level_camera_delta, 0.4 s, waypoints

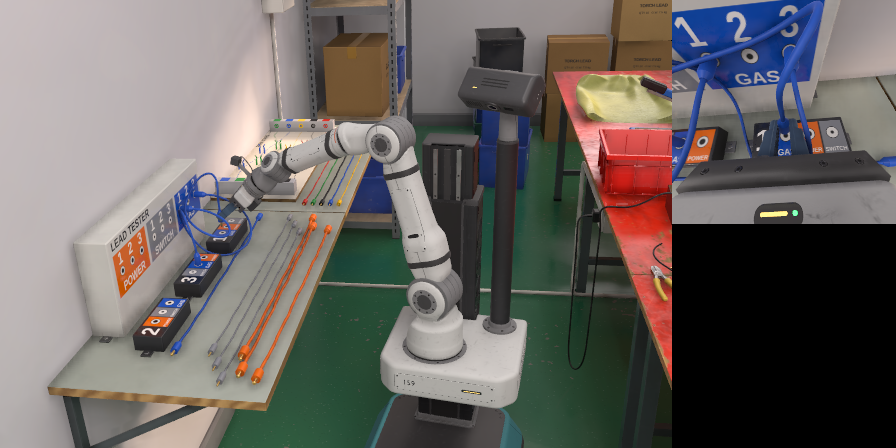R -360 801 1905, -75 65 14, 18 0 98, 14. Base. Camera 897, -2 41 91, 100 5 0

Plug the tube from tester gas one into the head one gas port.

R500506500500500501486 B500500500
